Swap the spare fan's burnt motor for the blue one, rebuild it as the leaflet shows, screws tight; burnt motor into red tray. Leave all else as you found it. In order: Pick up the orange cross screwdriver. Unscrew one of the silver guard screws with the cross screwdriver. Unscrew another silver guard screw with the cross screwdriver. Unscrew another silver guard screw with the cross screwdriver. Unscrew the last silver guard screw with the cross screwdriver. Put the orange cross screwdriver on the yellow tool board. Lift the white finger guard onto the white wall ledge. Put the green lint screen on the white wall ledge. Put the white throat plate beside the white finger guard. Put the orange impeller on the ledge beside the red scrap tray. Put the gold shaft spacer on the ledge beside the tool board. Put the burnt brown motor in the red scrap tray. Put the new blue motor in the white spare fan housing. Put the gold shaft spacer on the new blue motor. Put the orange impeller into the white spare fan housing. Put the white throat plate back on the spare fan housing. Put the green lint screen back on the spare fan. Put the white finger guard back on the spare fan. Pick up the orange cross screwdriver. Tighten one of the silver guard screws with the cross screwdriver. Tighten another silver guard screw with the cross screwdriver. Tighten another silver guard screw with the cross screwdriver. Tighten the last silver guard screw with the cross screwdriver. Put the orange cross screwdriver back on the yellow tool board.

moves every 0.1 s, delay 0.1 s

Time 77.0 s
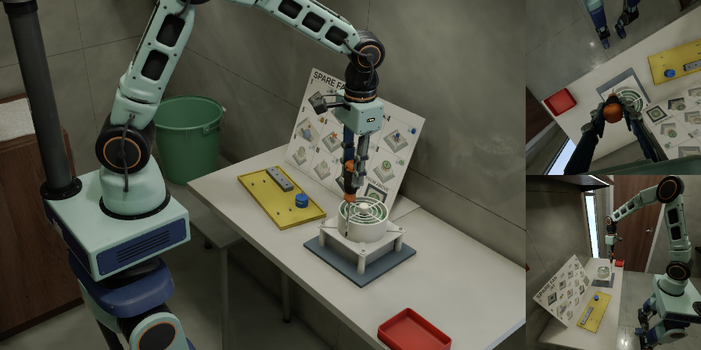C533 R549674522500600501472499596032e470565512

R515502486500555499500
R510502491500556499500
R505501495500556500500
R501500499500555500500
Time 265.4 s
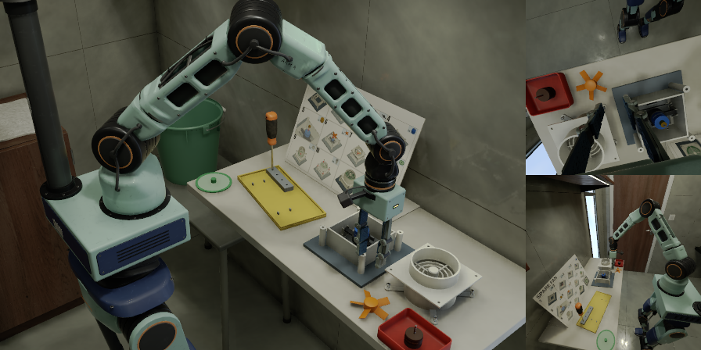C533 R559716504500600501438499578044e496585495

R500520469
R500518482
R500513493
R500507498
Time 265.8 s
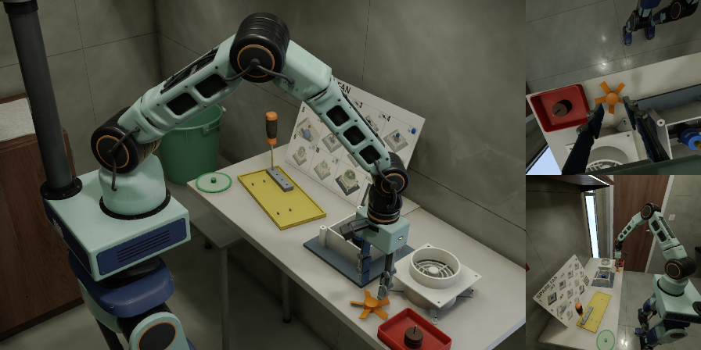C533 R559724490500600502438499578044e498590487

hold
hold
hold
hold
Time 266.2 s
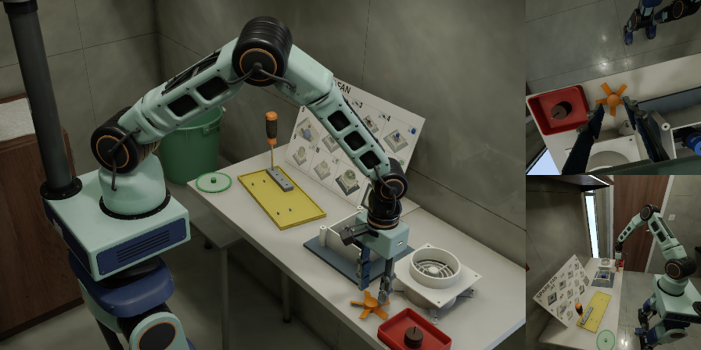C533 R559726489500600501438499578044e499591487

hold
hold
R500509500
R499517500
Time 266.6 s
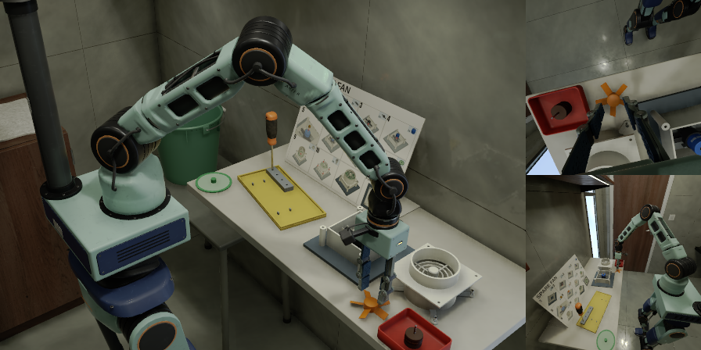C533 R559726489500600501438499578044e499591487

R499517500
R500511500
hold
hold
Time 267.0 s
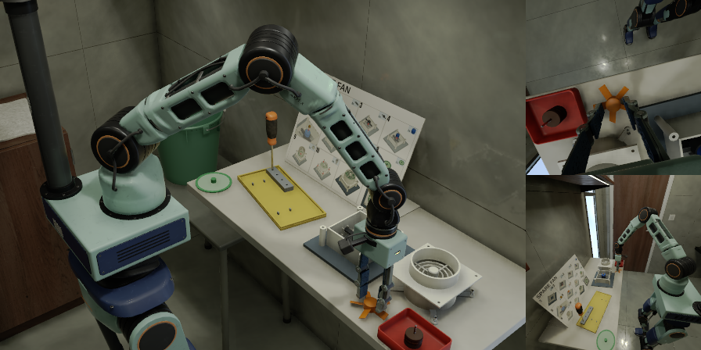C533 R558732489500600501438499578044e501595487

hold
hold
R500500500500500500460
R500500500500500500460
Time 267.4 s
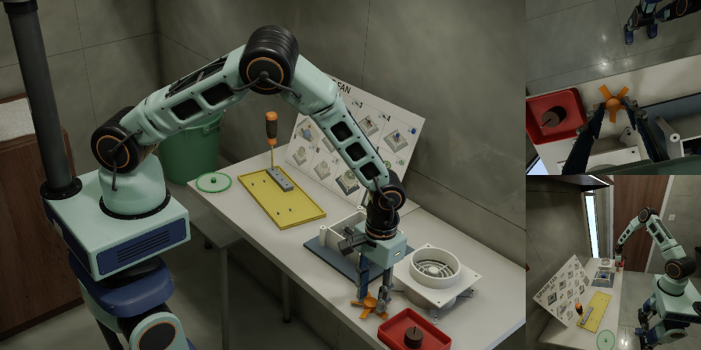C533 R558732489500600501438499578044e501595487

R500500500500500500460
R500500500500500500465
hold
hold
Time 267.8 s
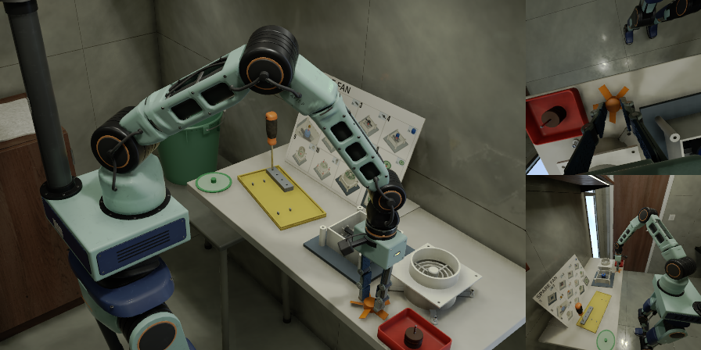C533 R558733489500600501438499578031e501595487

hold
hold
R498485503
R495470508
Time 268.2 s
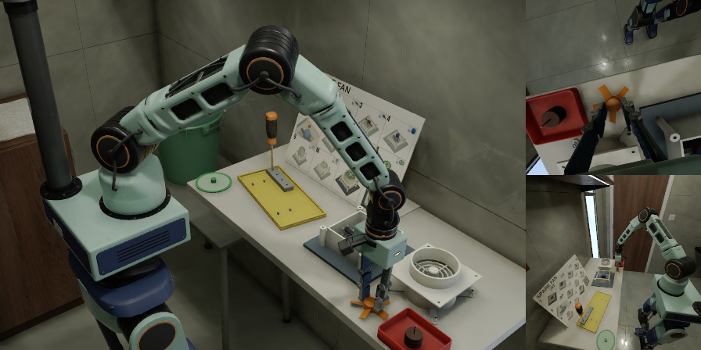C533 R558733489500600501438499578031e501595487

R488462518
R483463529
R485467538
R490472543
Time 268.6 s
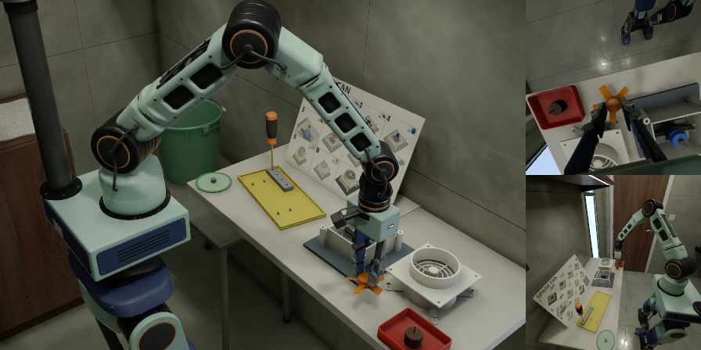C533 R554718497501600501438500578031e493583492

R501480547
R511486550
R515489551
R515490550
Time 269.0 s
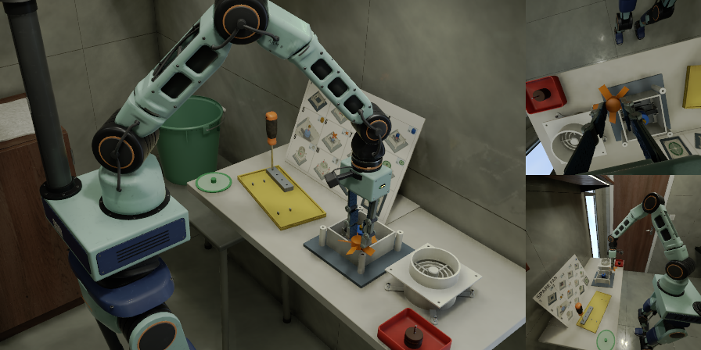C533 R553708517500600501438499578031e490578502

R511494543
R507500535
R504507521
R502510509
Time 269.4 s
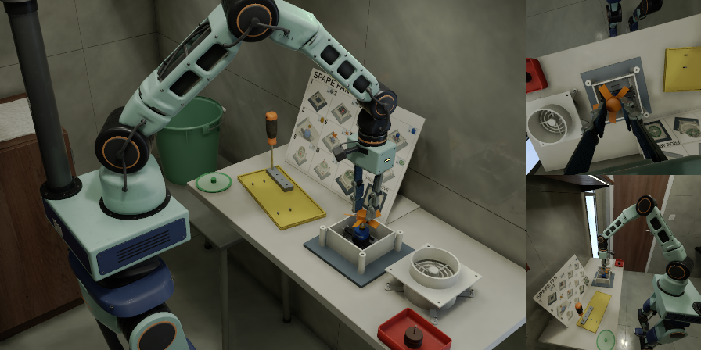C533 R558705536499600500438499578031e493581512

R501507502
hold
hold
hold
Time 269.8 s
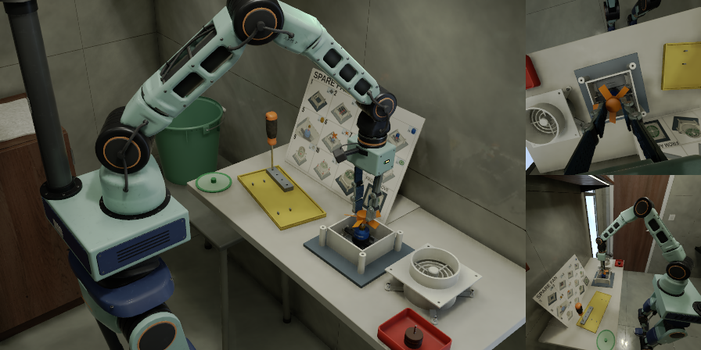C533 R558708539500600501438499578031e495583513

hold
hold
hold
R500502500
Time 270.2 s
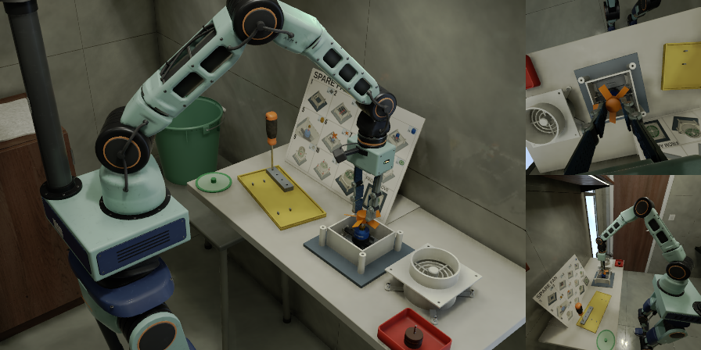C533 R558708539500600501438499578031e495583513

R500504499
R500505499e503503497
R500505500e503503498
R500503500e502502500
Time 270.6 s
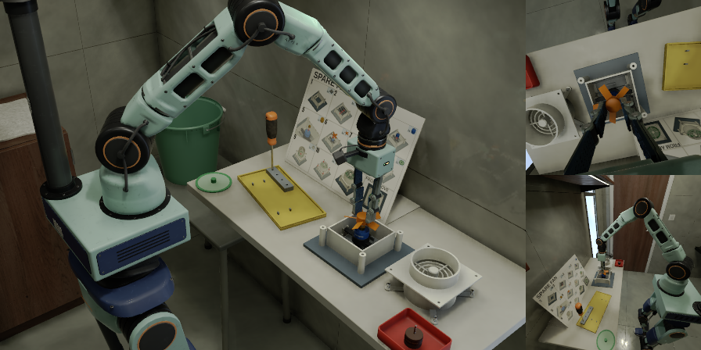C533 R558710539500600501438499578031e496583512

R500501500e500501500
hold
hold
hold
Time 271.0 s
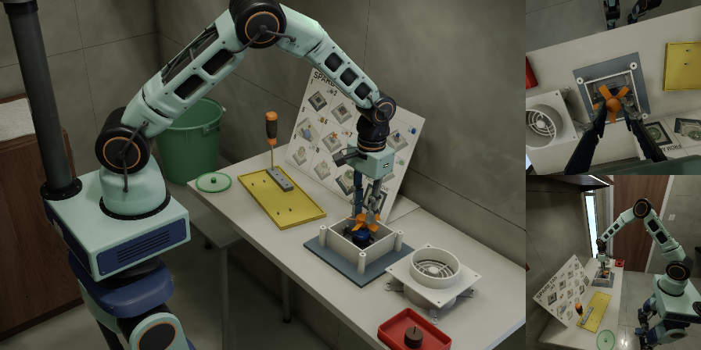C533 R558711539500600501438499578031e496584512

hold
R500504500
R500507500
R500508500
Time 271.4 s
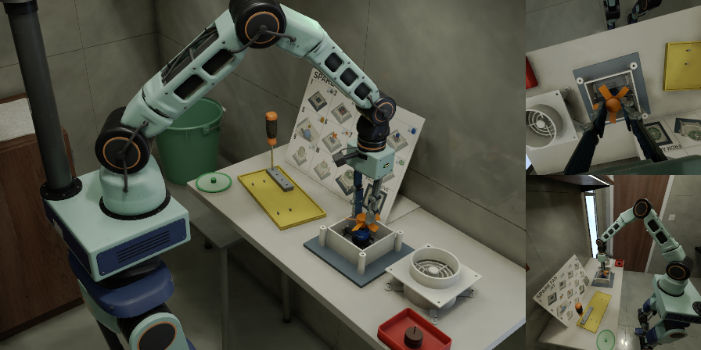C533 R558711539500600501438499578031e496584513

R500506500
hold
hold
hold
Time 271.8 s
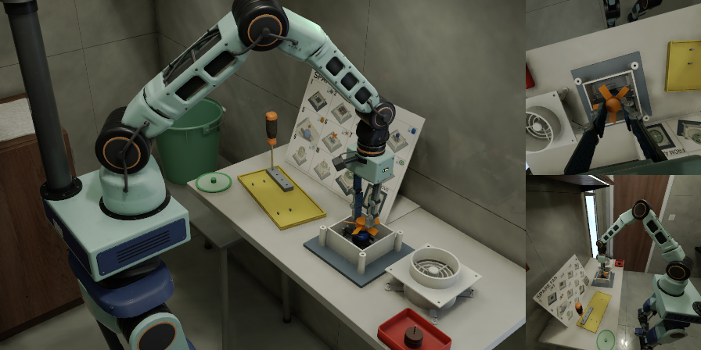C533 R558714539500600501438499578031e497585513

R500501500500501500540
R500501500500501500540
R500500500500500500540
R500500500500500500540
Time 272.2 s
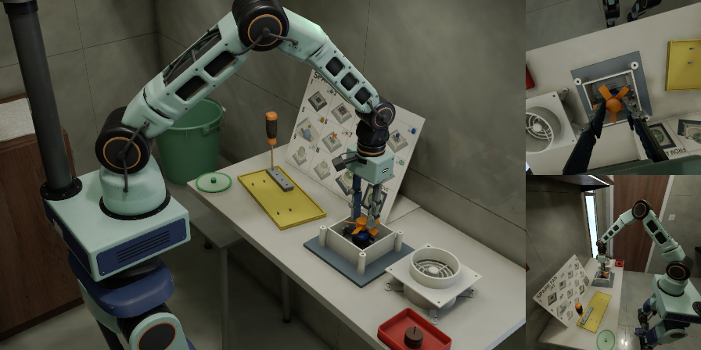C533 R558714539500600501438499579045e497585513

R500500500500500500540
R500500500500500500540
R500500500500500500540
R500500500500500500530
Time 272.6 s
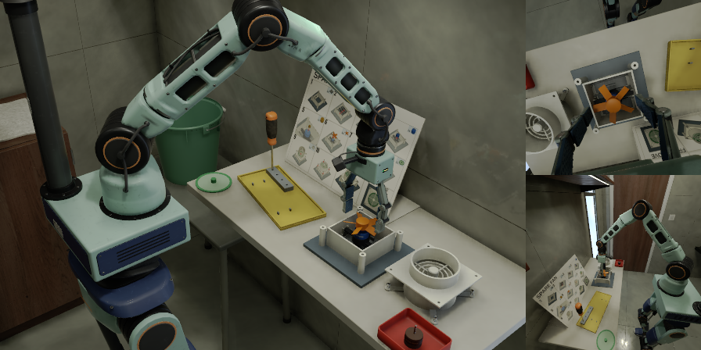C533 R558714539500600501438499579101e497585513

hold
hold
hold
hold
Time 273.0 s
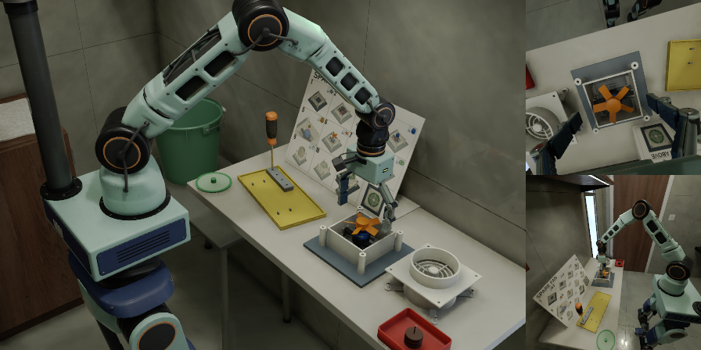C533 R558714539500600501438499579130e497585513

R501493499
R502480498
R508476492
R517481482
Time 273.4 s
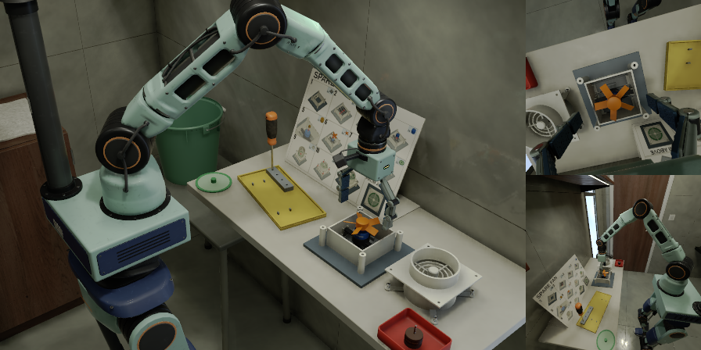C533 R559710538500600501438499579130e496584512

R526492473
R532500467
R535504464
R536504462
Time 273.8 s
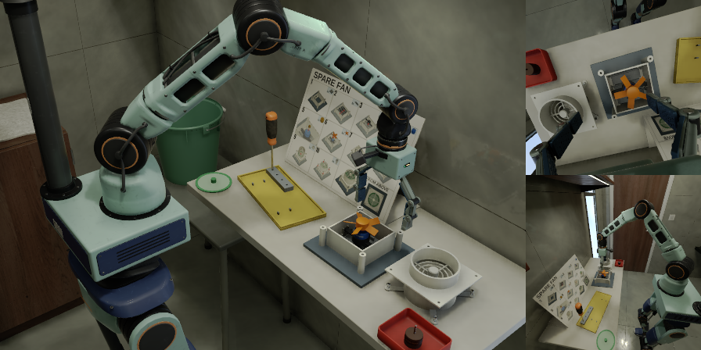C533 R569705528499600501438499578130e498587507

R536504462
R535505463
R533508466
R527512472
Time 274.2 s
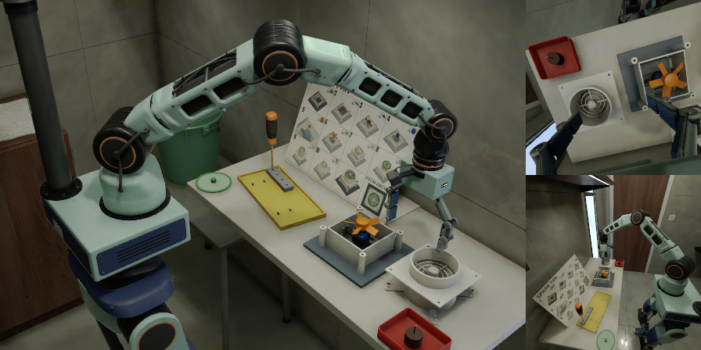C533 R585707511499600501438498579130e507599500

R519514481499501499500
R509514491
R503510498
R501504499
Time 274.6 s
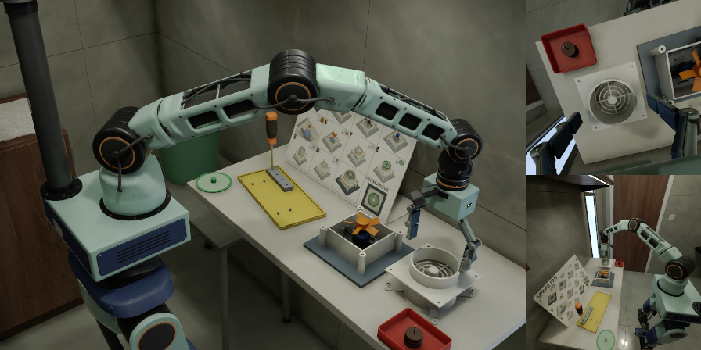C533 R594713502499600501439498579130e512610498

hold
hold
hold
hold
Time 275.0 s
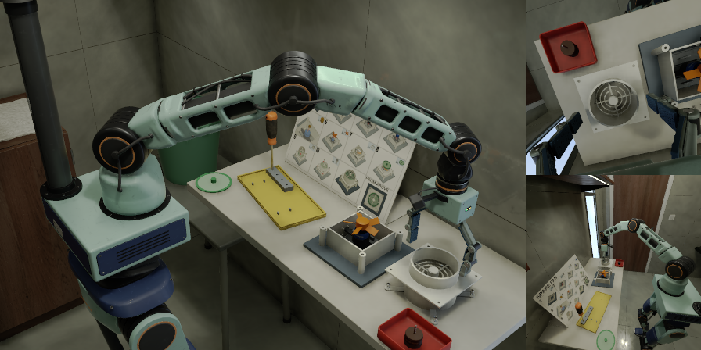C533 R594714502500600501439499579130e512610498

hold
hold
R500510501500499500500
R500520501
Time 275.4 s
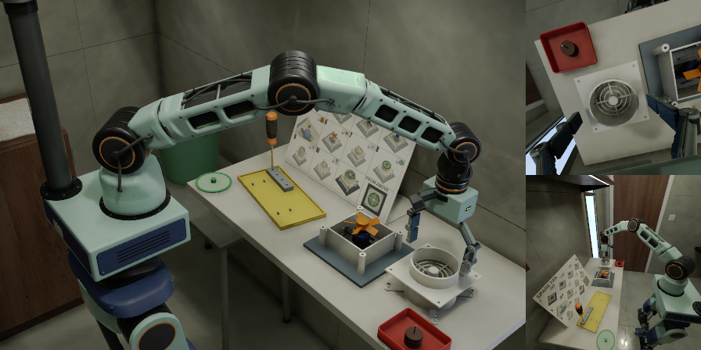C533 R594714502500600501439499579130e512610498

R500520500
R500514500
R500507500
hold
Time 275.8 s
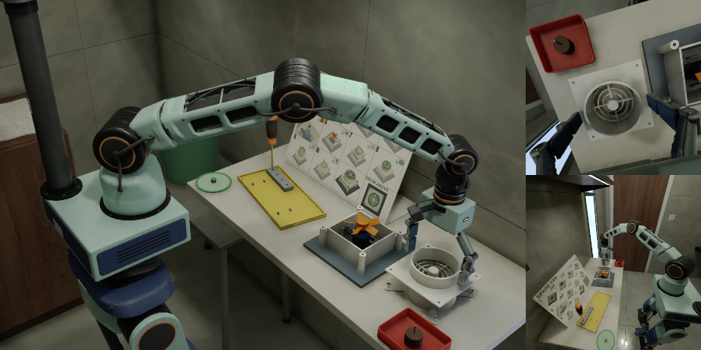C533 R594721502500600501438499579130e514614498

hold
hold
R500500500500500500460
R500500500500500500460
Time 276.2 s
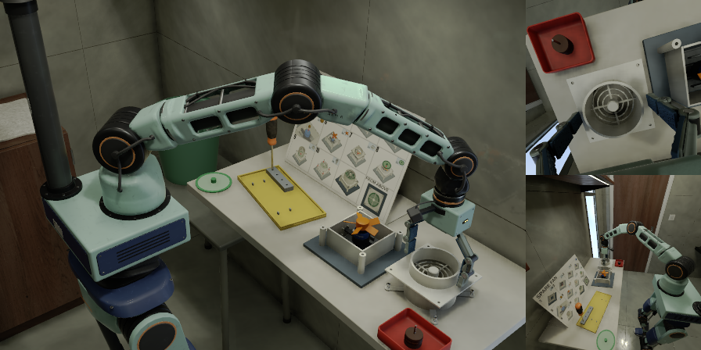C533 R594722502500600501438499579130e514614498

R500500500500500500460
R500500500500500500460
R500500500500500500460
R500500500500500500490
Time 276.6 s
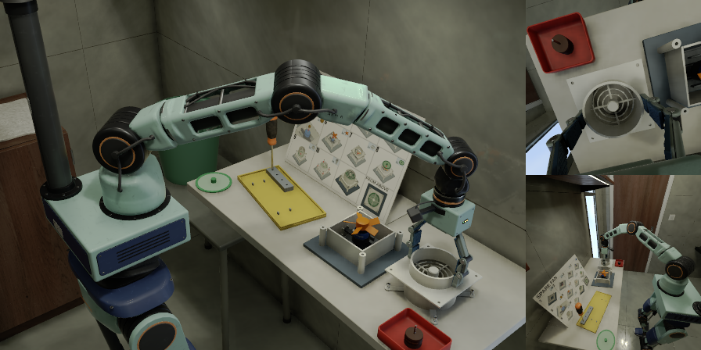C533 R594722502500600501438499579108e514614498

R500500500500500500490
R500500500500500500490
hold
hold
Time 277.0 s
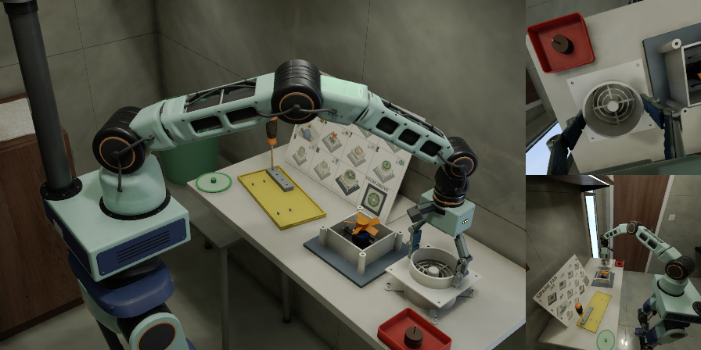C533 R594722502500600501438499579107e514614498

hold
hold
hold
R500488500
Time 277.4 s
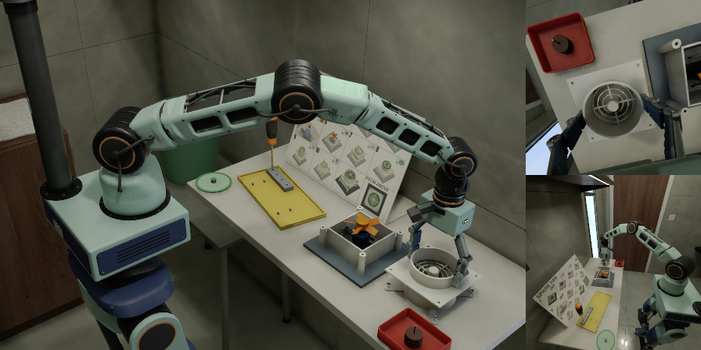C533 R594722502500600501438499579107e514614498

R498476502
R493470507e491478498
R486473515
R477482524
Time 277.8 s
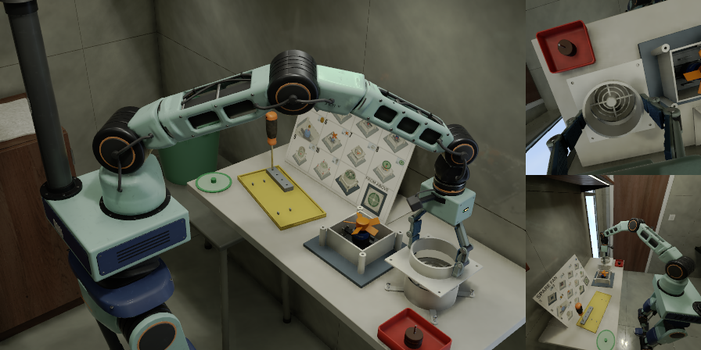C533 R593714504500600501438500579107e512608497

R470490532500499501500
R467494535
R466494535
R466495535
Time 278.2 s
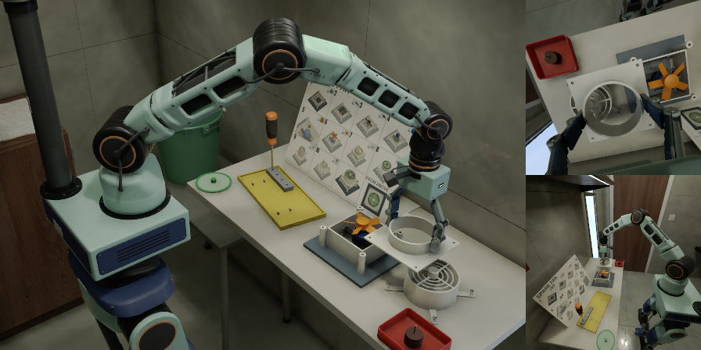C533 R581708516500600500437500578107e505595502

R466495535
R467496534
R470498531
R477506524
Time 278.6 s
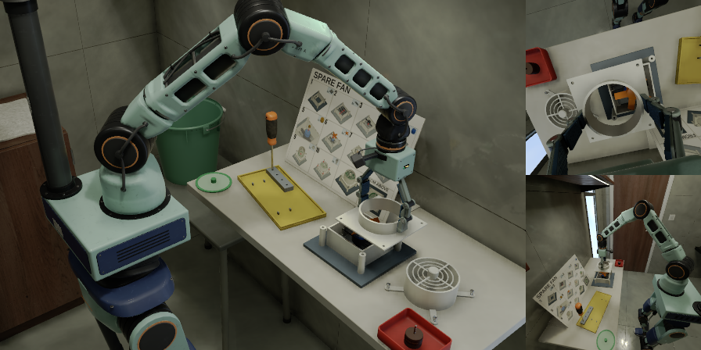C533 R566706531500600500437500578107e497585509

R485514515
R493516507
R499512502501499500500
R500507500
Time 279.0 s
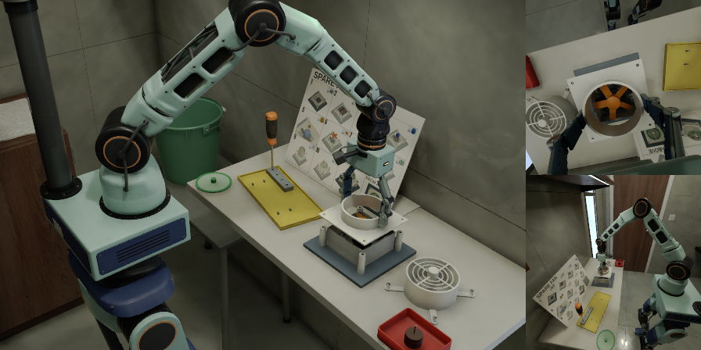C533 R558711539499600500438499578107e496584513

R500502500
hold
hold
hold
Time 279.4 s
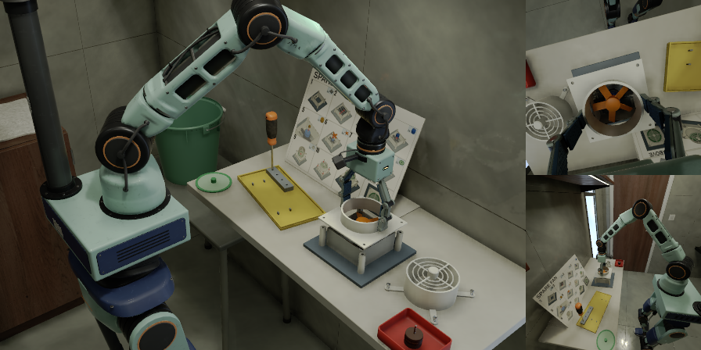C533 R558712539500600501437499578107e497585513

hold
hold
R499504500
R499509500500501500500
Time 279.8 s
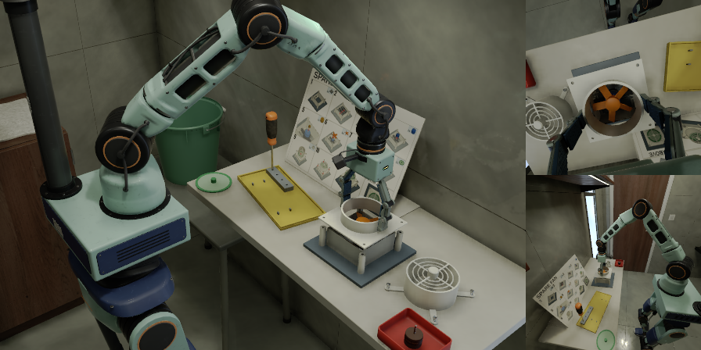C533 R558712539500600501437499578107e497585513

R500512500
R500510500
R500508500
R500507500
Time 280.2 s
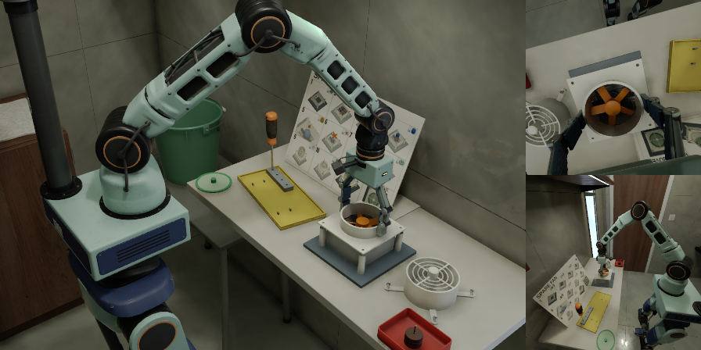C533 R558717539499600501438499578107e499587513

hold
hold
hold
hold
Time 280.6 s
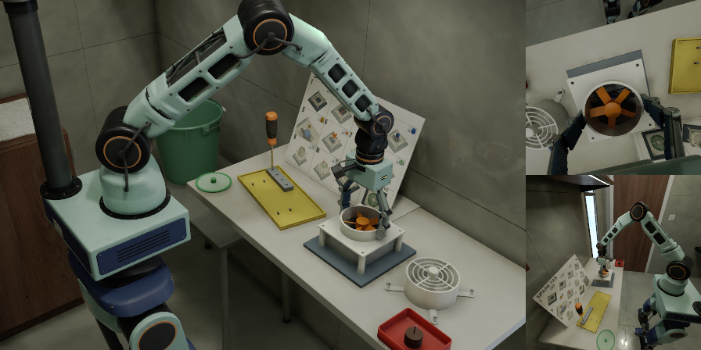C533 R558719539500600501438499578107e500588514

hold
hold
hold
R500500500500500500523
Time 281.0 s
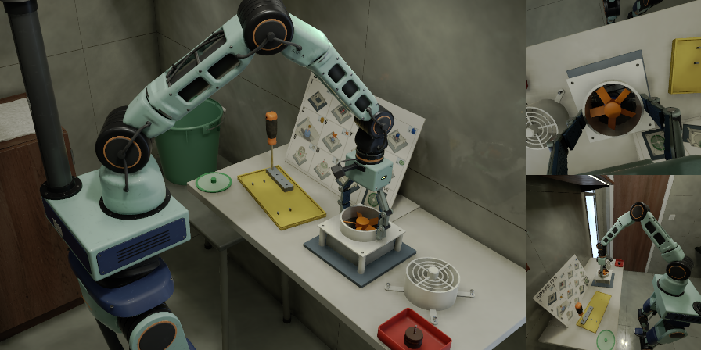C533 R558719539500600501438499578107e500588514

hold
hold
hold
hold
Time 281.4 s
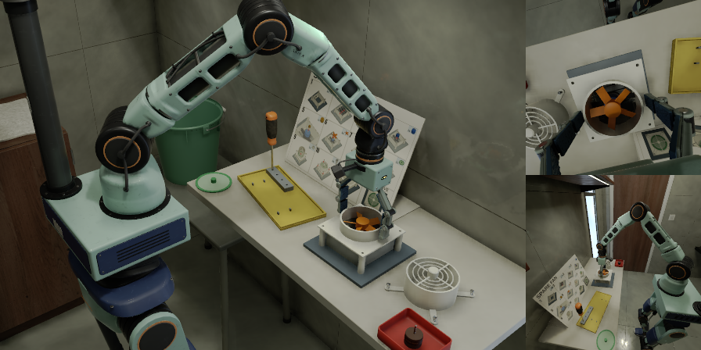C533 R558719539500600501438499578130e500588514

hold
hold
hold
R500493500
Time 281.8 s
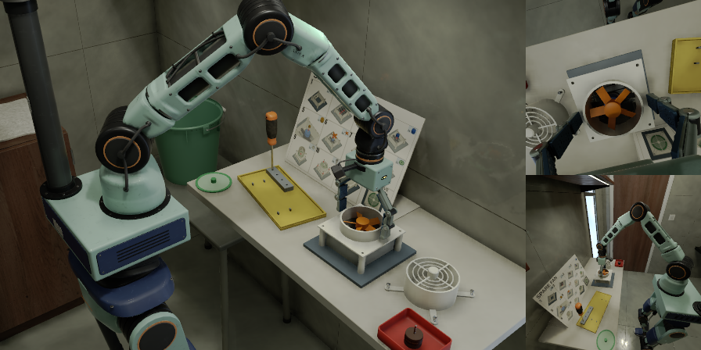C533 R558719539500600501438499578131e500588514

R500481500
R495473503
R487473510
R477481519
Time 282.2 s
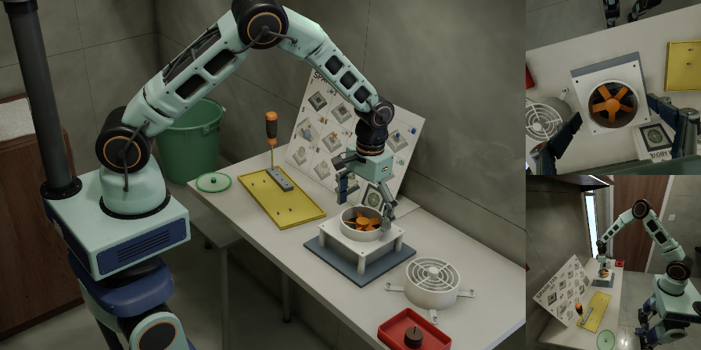C533 R558712539500600501438499578131e496584513

R466491528
R459500533
R457505534e485490516
R457507534e487493516
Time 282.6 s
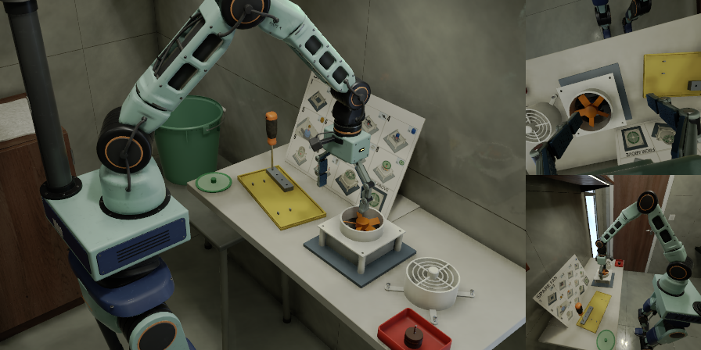C533 R544707550500600501438499578131e487576519

R458507534e487494518
R458508534e487495520
R457508534e487496520
R457508534e488497521
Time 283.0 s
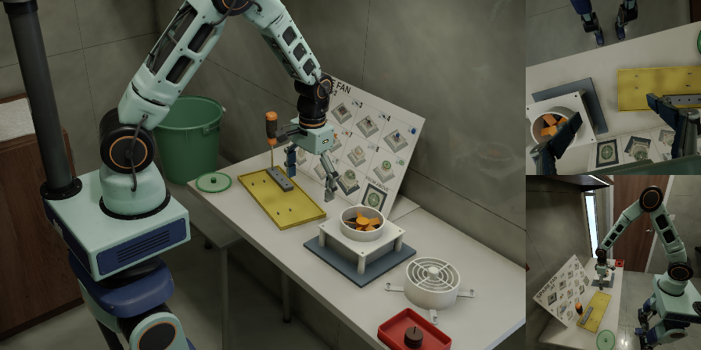C533 R525710565500600500438500578131e481573527

R458507534e488498522
R457507534e487499523
R457507533e486501523
R457507534e486502524
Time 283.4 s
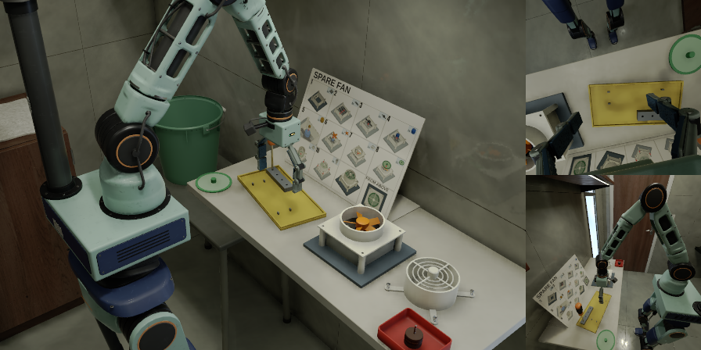C533 R506713580500600500438500578131e475572537

R457507534e486504525
R458507534e485505525
R457508534e485506525
R457508533
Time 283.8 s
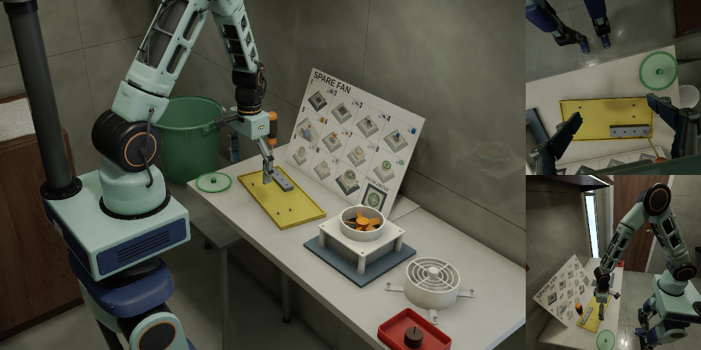C533 R487716595500600500438500578131e468574549

R458508533
R461511532
R466515527
R475517520
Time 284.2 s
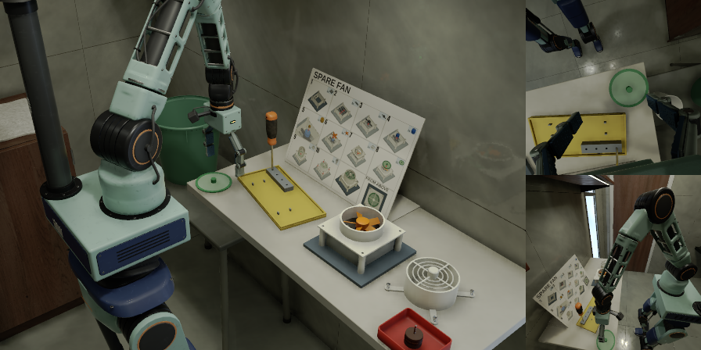C533 R468721609500600500438500578131e460577560

R486515511
R495510504
hold
hold
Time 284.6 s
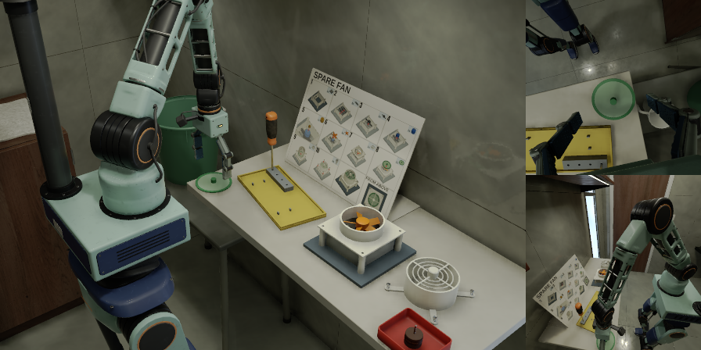C533 R461727615500600500438500578131e457582568

hold
hold
hold
hold
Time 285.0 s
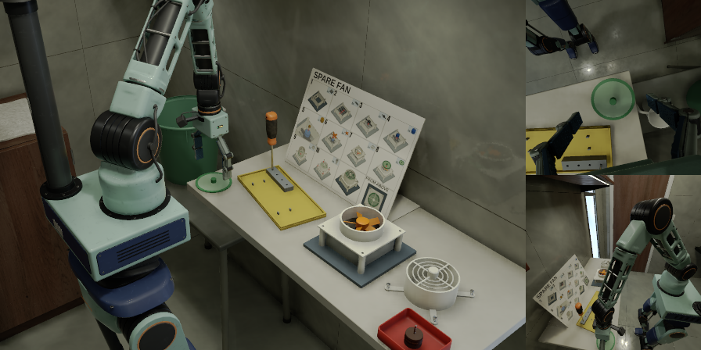C533 R461727615499600500438500578131e458582568

hold
R500509500500501500460
R500517500500501500460
R500518500500500500460
